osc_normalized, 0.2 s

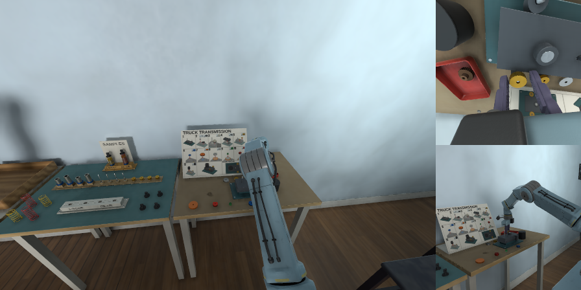R 710 -125 876, 0 -1 -100, -36 93 -1, 33. Camera 30 174 1488, 86 -10 -51, -11 -99 0

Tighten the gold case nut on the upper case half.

[0.035, 0.029, -0.001, 0.000, 0.000, 0.711, 0.09]
